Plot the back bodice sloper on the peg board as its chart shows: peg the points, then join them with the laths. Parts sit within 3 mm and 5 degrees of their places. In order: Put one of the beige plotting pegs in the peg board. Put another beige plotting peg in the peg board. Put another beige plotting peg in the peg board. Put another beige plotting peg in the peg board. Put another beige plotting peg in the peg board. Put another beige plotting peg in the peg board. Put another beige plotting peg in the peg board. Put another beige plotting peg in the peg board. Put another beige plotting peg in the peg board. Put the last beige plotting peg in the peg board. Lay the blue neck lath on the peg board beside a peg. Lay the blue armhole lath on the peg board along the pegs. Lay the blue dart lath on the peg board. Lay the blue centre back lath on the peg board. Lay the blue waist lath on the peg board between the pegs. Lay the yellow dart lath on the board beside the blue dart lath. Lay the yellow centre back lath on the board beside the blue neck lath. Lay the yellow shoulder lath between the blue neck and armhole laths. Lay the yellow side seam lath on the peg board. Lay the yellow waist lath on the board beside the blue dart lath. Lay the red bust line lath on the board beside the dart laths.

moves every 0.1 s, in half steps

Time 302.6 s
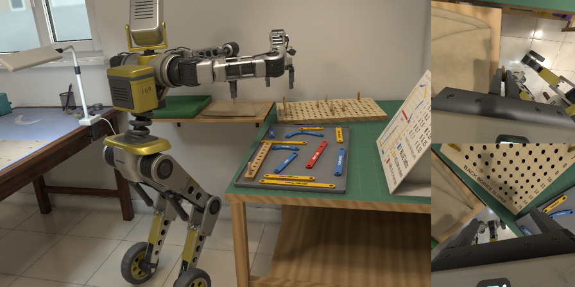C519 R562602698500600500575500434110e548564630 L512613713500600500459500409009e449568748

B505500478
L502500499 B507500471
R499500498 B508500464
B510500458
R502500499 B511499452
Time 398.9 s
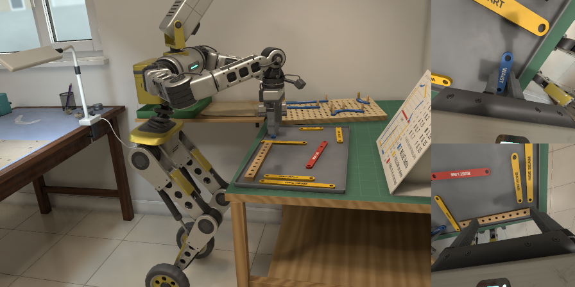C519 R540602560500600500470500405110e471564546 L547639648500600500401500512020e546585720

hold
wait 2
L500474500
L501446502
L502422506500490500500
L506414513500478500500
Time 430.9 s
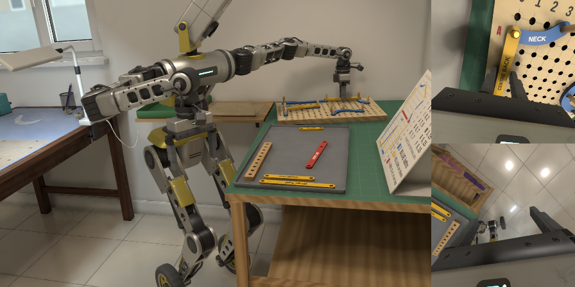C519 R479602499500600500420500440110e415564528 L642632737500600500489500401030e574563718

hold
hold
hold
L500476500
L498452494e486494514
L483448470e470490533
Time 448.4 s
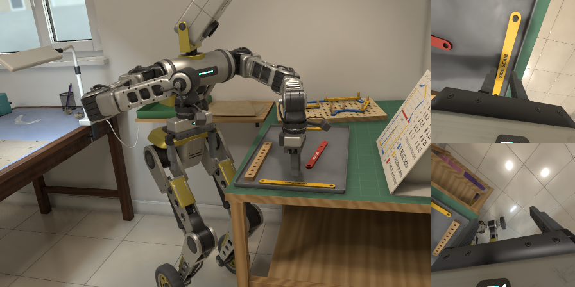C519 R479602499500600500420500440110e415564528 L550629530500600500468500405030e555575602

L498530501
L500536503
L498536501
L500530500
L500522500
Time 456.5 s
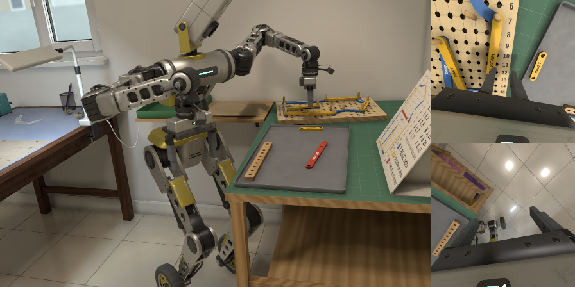C519 R479602499500600500420500440110e415564528 L592620678500600500474500403030e549548733

L499502396500510500500
L498500395500510500500
L496500396500512500500
L495500397500512500500
L492500397498510501500
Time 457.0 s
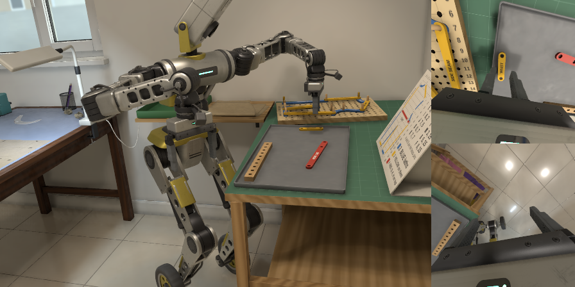C519 R479602499500600500420500440110e415564528 L592620649500600501464501407030e574558718

L492500397498510501500
L489502397500510500500
L486500397499510498500
L486500399499510498500e541538400
L487500404500510500500
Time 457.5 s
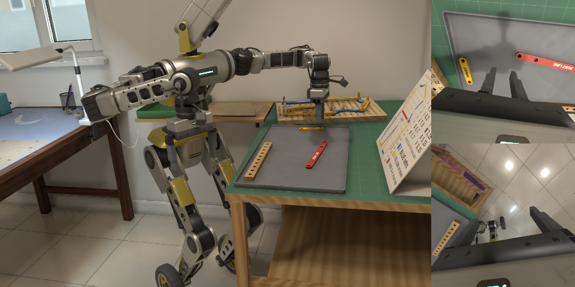C519 R479602499500600500420500440110e415564528 L589620624500600500456500410030e590572693

L486500412500510500500
L487500422499510498500
L490500435499508498500
L492500447500506500500
L494500458
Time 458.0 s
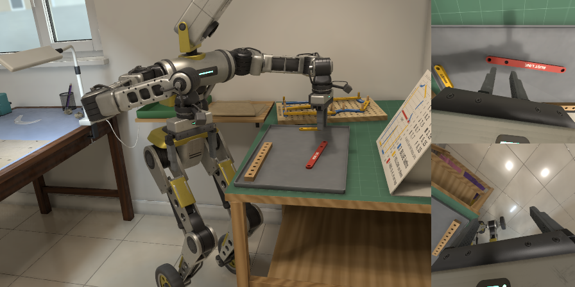C519 R479602499500600500420500440110e415564528 L586620601500600501448501414030e594577671

L496500470498502501500
L500500484
L500500494499502498500
hold
hold
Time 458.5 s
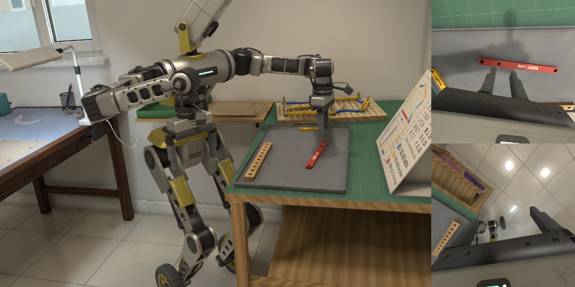C519 R479602499500600500420500440110e415564528 L586620597500600500447500415030e594577667

B499500501
B497500509
B493500523
L500500503 B487500540
R503498503 L501500504 B483499553
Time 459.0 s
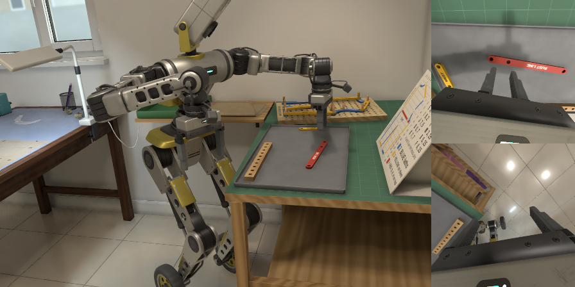C519 R487602503500600500424500435110e421564527 L587620607500600500453500412030e590577678

R503498503 B480499562
B479499567
R502500499 B479499566
B481498561
B484499551
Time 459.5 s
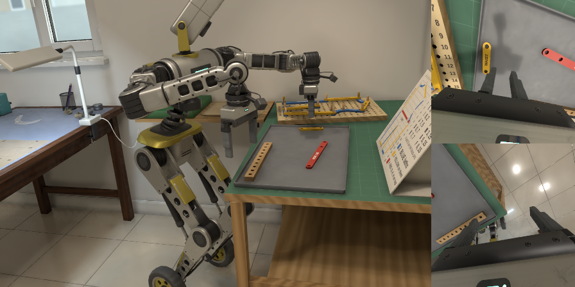C519 R513602520500600500442500419110e443564527 L584620645500600500475500403030e570577715

B488499538
R499500498 B493500523
hold
R497502497 L500500497
hold
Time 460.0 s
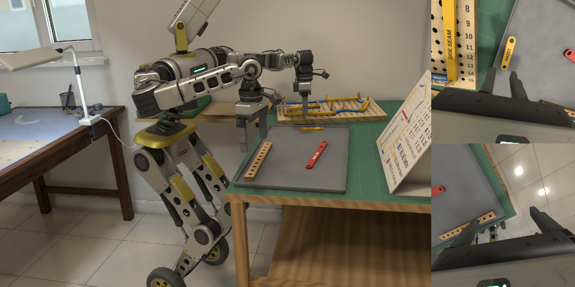C519 R520602526500600500448500414110e450564528 L582620657500600500483500401030e562577725

R498500501
hold
hold
hold
L499518496
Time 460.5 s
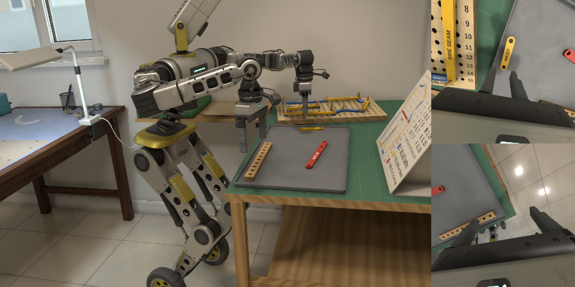C519 R520602526500600500448500414110e450564528 L582620656500600500483500401030e562577725

L501538492500502500500
L500542494
L500532500
L500516500
L500506500
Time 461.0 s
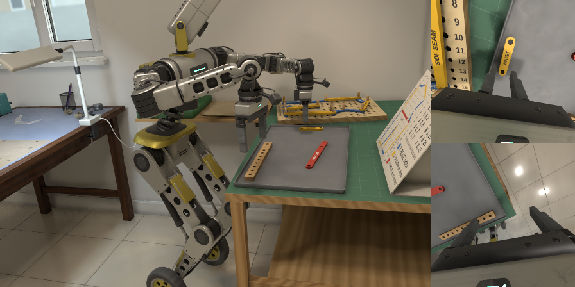C519 R520602526500600500448500414110e450564528 L582628656500600500482500402030e562580725

hold
hold
hold
L503514497
L505530496
L503538497
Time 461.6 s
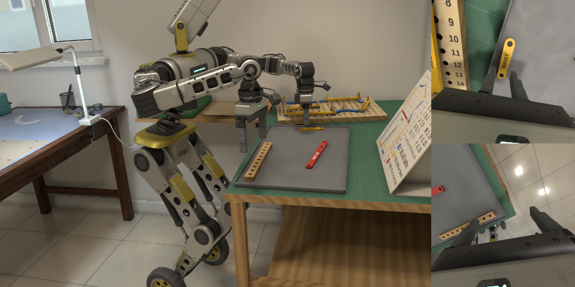C519 R520602526500600500448500414110e450564528 L582633655500600500482500402030e562582724

L502538499
L502530499
L499522498
L499512498
hold
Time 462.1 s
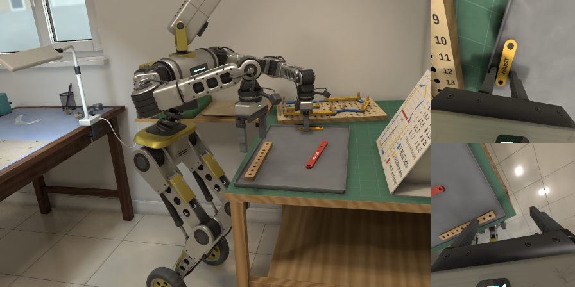C519 R520602526500600500448500414110e450564528 L582639655500600500482500402030e561584724

hold
L500500500500502500470
hold
hold
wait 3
L500476500
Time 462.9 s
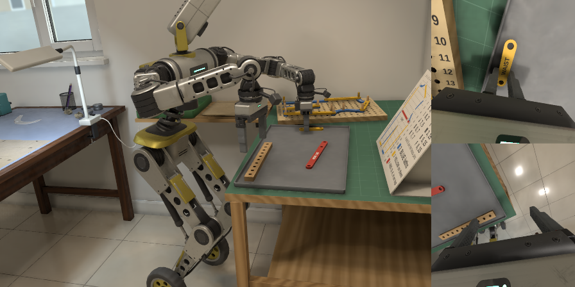C519 R520602526500600500448500414110e450564528 L582639655500600500481500402020e561584724

L501450502
L500426506500502500500
L499416517501508502500
L494434549501524502500
L490462581500540500500
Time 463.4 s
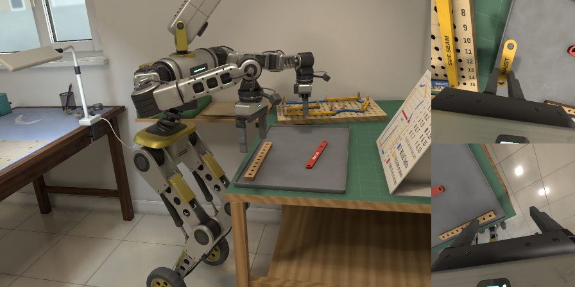C519 R520602526500600500448500414110e450564528 L582621660500600500473500404020e561578728

L489484598500550500500
L488496604501552502500
L488502604501552502500
L488502604500552500500
L488500604500554500500
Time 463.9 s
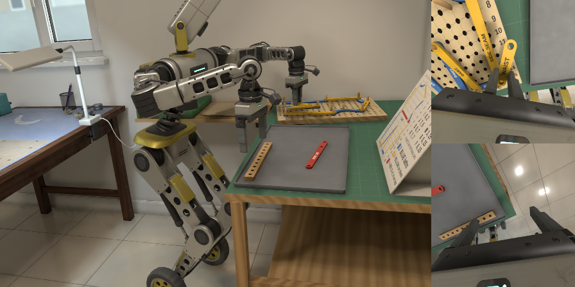C519 R520602526500600500448500414110e450564528 L578620688500600500431500428020e545569752

L488498604500554500500
L488500604501552502500
L487500602501552502500
L488500601500552500500e422462534
L490500600500550500500e428474526
